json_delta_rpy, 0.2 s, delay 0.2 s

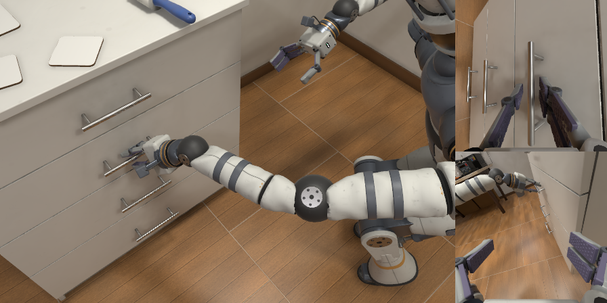R 409 -204 649, 61 64 -47, 56 -77 -32, 120. L 783 64 570, 76 -28 -59, 45 -45 78, 29. Camera 471 608 1355, 8 -60 -80, -99 -12 -1

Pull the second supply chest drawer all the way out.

{"left": {"grip": 0.00}}
